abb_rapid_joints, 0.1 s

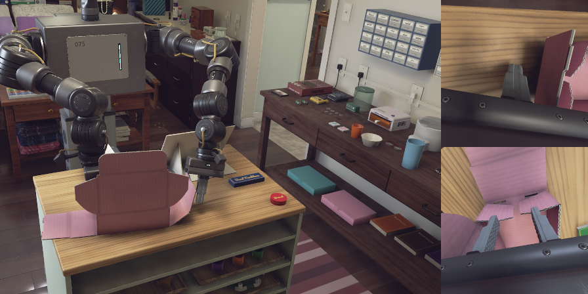R joints 98 11 -114 62 -71 18 65, 644 -185 77, 2 6 -100, -98 21 -1, 53. L joints 96 15 -124 67 -37 12 -44, 708 106 48, 30 -28 -91, -29 -94 19, 0. Torso joints 747. Base. Camera 1722 -448 771, -77 47 -43, 49 87 7
T_ROB_R: MoveAbsJ [98.1,10.8,-114.3,62.1,-70.9,17.6,65.1], vmax, fine, tool0;
T_ROB_R: g_MoveTo 52.9;
T_ROB_L: MoveAbsJ [95.8,15.1,-124.1,66.9,-36.5,11.9,-43.7], vmax, fine, tool0;
T_ROB_L: g_MoveTo 0.0;
Set_torso [747.2];
Set_base [0.0,0.0,0.0];

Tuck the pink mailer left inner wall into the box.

T_ROB_R: MoveAbsJ [97.1,10.6,-114.7,61.8,-70.3,17.2,64.9], vmax, fine, tool0;
T_ROB_R: g_MoveTo 53.6;
T_ROB_L: MoveAbsJ [95.5,12.6,-123.7,66.2,-37.7,10.8,-41.9], vmax, fine, tool0;
Set_base [-0.1,0.0,0.0];
